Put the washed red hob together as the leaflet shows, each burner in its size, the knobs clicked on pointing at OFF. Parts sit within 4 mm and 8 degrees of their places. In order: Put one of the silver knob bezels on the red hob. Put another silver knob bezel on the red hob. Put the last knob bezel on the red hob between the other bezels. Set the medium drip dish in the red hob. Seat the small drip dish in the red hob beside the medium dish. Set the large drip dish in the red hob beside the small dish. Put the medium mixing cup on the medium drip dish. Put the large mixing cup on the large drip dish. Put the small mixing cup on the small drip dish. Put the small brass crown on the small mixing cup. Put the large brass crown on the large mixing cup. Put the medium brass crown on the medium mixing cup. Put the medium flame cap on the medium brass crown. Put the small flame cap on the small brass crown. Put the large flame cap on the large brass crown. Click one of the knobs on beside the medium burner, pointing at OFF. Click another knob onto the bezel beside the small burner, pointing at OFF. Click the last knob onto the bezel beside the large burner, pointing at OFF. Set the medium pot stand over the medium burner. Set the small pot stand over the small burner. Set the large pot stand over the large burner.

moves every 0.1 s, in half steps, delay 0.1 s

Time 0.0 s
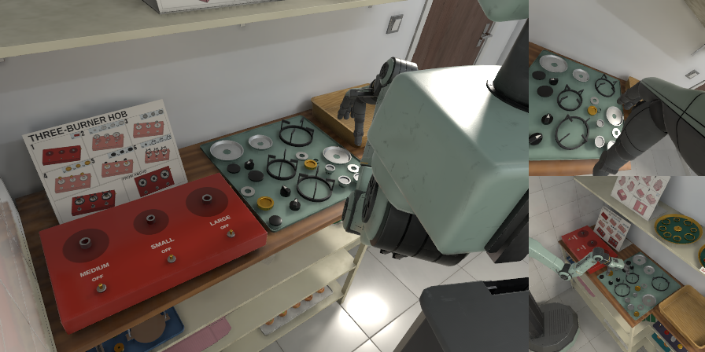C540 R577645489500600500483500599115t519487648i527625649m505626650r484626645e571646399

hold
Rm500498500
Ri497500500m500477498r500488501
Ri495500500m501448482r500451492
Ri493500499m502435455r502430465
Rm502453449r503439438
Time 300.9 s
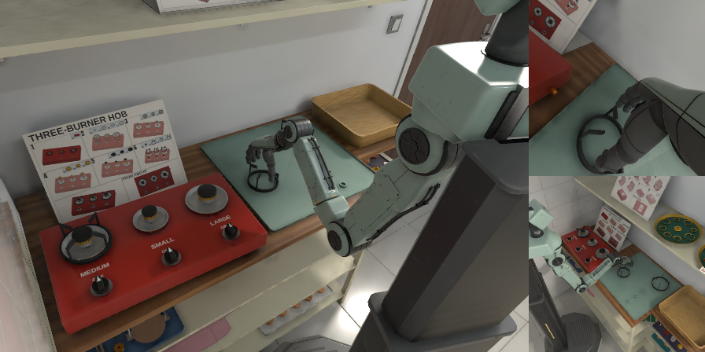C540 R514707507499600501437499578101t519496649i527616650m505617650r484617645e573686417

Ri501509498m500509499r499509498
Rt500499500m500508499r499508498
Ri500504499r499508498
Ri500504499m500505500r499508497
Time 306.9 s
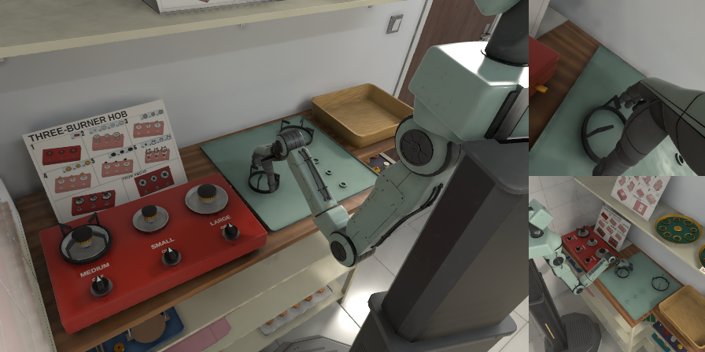C540 R517713505503600502461500592115t519484646i527628648m505629648r484629644e574687411

R502510502500502506500
R500514502500502506500
R500518500
R502516500
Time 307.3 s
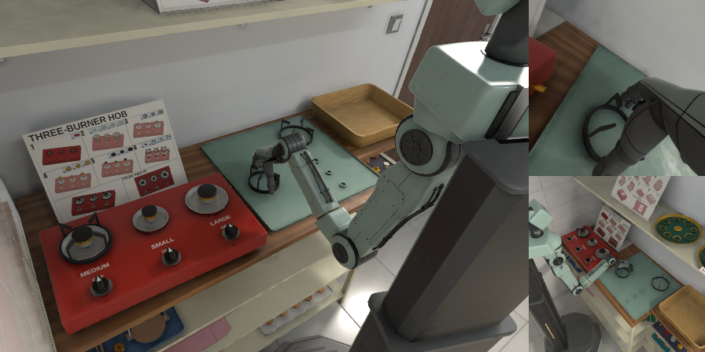C540 R517716505500600502462498593115t520484646i527628648m505629648r484629644e576688409

R502512500
R500508500
R500504500
R500502500
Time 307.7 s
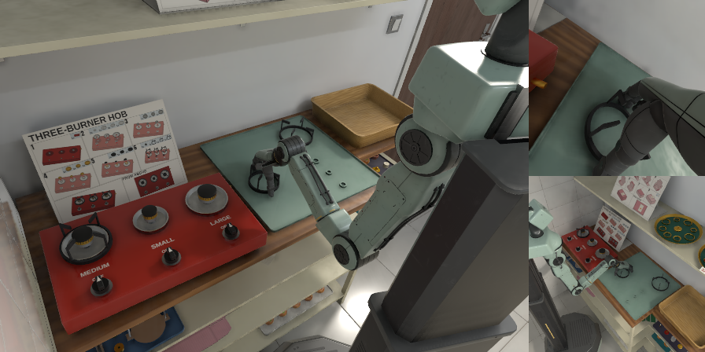C540 R517718505500600502463498593115t520484646i527628648m505629648r484629644e576688408

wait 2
Rt500502501i500499501m500498501r500497501
Rt500505502i500496502m500494501r500494501
Rt500509502i500492502m500491501r500491501
Rt500510502i500494502m500490501
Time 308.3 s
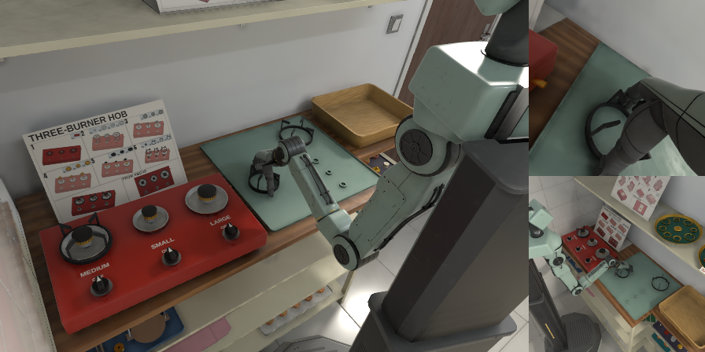C540 R517718505500600502463498593115t520486647i527627648m505627649r484627645e576688408

Rm500494500r500494500
Rt500495498i500498500m500499500r500495500
Rt500498500i500495501r500496500
Rt500503501i500494501m500498501
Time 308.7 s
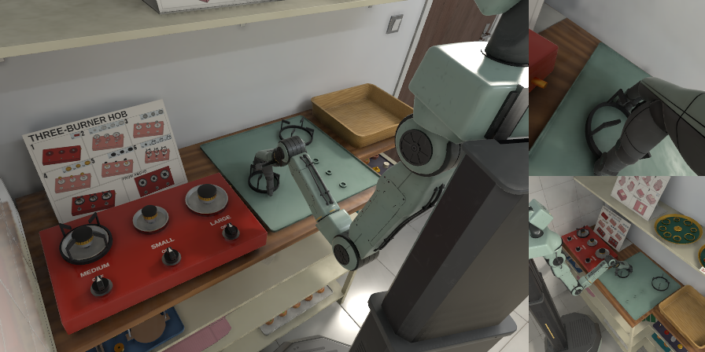C540 R517718505500600502463498593111t520491648i527622650m505621649r484618645e576688408

Rt500507502i500495501m500497501
hold
Rt500511503i500491501m500492500r500497500
Rr500495500
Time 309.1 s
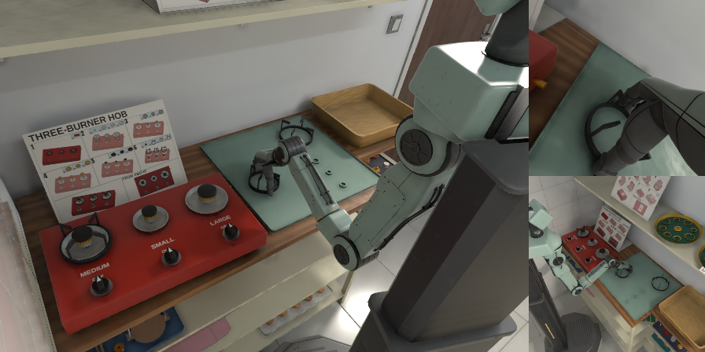C540 R517718505500600502463498593110t520490648i527619650m505620650r484616645e576688408

Rr500495500
Rm500495500
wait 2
Ri500495500r500505499
hold
